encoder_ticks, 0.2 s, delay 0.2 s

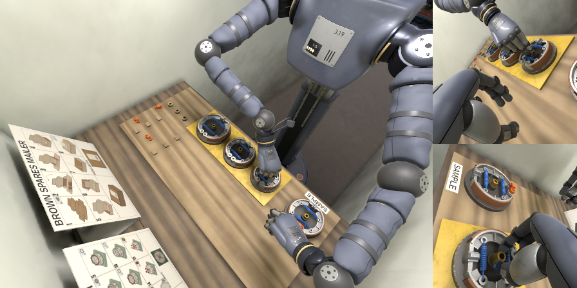R joints 68 13 -107 99 37 -41 43, 405 124 73, 2 4 -100, 41 91 5, 3, tips 16 33 124, 17 59 126, 7 45 63, -10 43 55, -22 42 51. L joints 55 33 -41 46 98 -103 -113, 565 273 144, 1 -24 -97, 44 87 -21, 31, tips 15 -24 124, 24 -70 125, 7 -70 126, -10 -40 66, -22 -39 60. Torso joints 786. Base. Camera 806 239 800, -39 -40 -83, -75 66 3
2820,2197,835,3179,2465,1586,2542,3,16,33,124,17,59,126,7,45,63,-10,43,55,-22,42,51,2675,2423,1584,2570,3165,879,765,31,15,-24,124,24,-70,125,7,-70,126,-10,-40,66,-22,-39,60,786,0,0,2048

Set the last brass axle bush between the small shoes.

2816,2198,834,3174,2463,1590,2540,0,18,48,119,18,43,119,7,45,63,-11,42,56,-22,42,51,2676,2421,1583,2567,3165,879,764,31,16,-23,124,24,-69,125,7,-70,126,-10,-40,65,-21,-39,60,786,0,0,2048
